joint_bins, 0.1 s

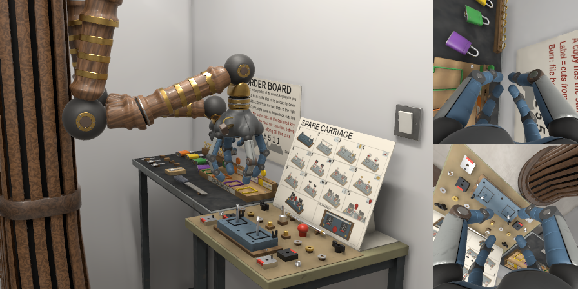R joints 13 -18 -1 130 0 -111 -97, 374 -304 184, 0 0 -100, 10 100 0, 78, tips 0 -49 179, 49 0 179, 0 48 179, -48 0 179. L joints -2 0 -18 89 -48 -69 -90, 668 235 122, 57 53 -63, 24 62 75, 23, tips 0 21 179, 22 0 179, 0 -21 179, -22 0 179. Torso joints 679. Base. Camera -354 -1538 598, 46 86 -23, 88 -47 0

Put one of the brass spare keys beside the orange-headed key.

128 128 128 128 128 128 128 102 128 128 128 128 128 128 128 128 128 128 128 128 130 131 130 128 136 123 133 31 128 128 128 128 128 128 128 128 128 128 128 128 128 128 128 128
